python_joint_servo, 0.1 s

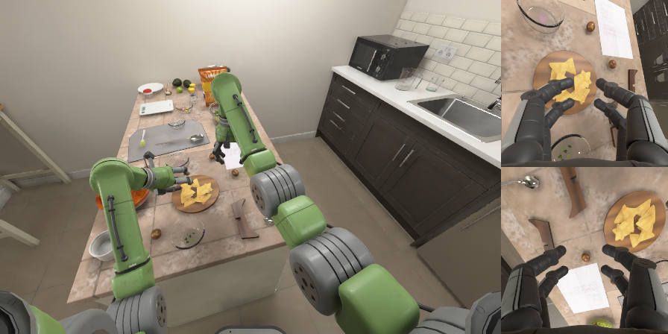R joints -26 64 17 38 76 -165 12, 631 69 186, 0 0 -100, 0 100 0, 53, tips 18 -35 146, 18 35 147, -18 35 147, -18 -35 147. L joints 21 -23 77 76 70 -120 137, 558 247 140, 60 -30 -75, 11 -89 44, 32, tips 18 24 147, 18 -24 146, -18 -24 146, -18 24 146. Torso joints 713. Base. Head 0 45. Camera 116 2 653, 71 0 -71, 0 -100 0
right.servo_j([-0.451, 1.120, 0.290, 0.661, 1.318, -2.885, 0.202])
right.gripper.move(0.053)
right.move_thumb(0.018, -0.035, 0.146)
right.move_index(0.018, 0.035, 0.147)
right.move_middle(-0.018, 0.035, 0.147)
right.move_ring(-0.018, -0.035, 0.147)
left.servo_j([0.362, -0.407, 1.337, 1.329, 1.229, -2.092, 2.399])
left.gripper.move(0.032)
left.move_thumb(0.018, 0.024, 0.147)
left.move_index(0.018, -0.024, 0.146)
left.move_middle(-0.018, -0.024, 0.146)
left.move_ring(-0.018, 0.024, 0.146)
torso.move(0.713)
base.move(0.000, 0.000, 0.000)
head.move(0.000, 0.780)

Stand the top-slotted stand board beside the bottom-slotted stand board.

right.servo_j([-0.447, 1.089, 0.335, 0.643, 1.308, -2.875, 0.267])
left.servo_j([0.361, -0.407, 1.336, 1.329, 1.228, -2.091, 2.398])
left.move_index(0.018, -0.024, 0.147)
left.move_middle(-0.018, -0.024, 0.147)
left.move_ring(-0.018, 0.024, 0.147)
